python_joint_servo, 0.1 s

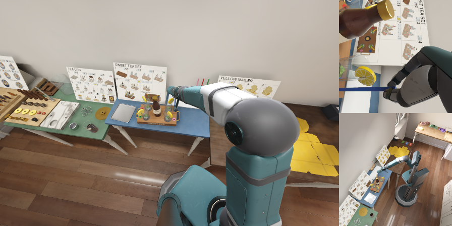R joints -61 29 104 -2 -38, 379 547 214, 47 6 -88, -1 100 7, 0, tips 16 37 124, 17 55 126, 6 45 63. Torso joints 674. Base. Head 44 57. Camera -10 222 792, 38 38 -84, 70 -71 0
arm.servo_j([-1.057, 0.513, 1.820, -0.038, -0.670])
arm.gripper.move(0.000)
arm.move_thumb(0.016, 0.037, 0.124)
arm.move_index(0.017, 0.055, 0.126)
arm.move_middle(0.006, 0.045, 0.063)
torso.move(0.674)
base.move(0.000, 0.000, 0.000)
head.move(0.775, 1.003)

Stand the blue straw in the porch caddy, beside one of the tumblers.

arm.servo_j([-1.056, 0.518, 1.820, -0.042, -0.671])
arm.move_thumb(0.018, 0.048, 0.121)
arm.move_index(0.018, 0.043, 0.122)
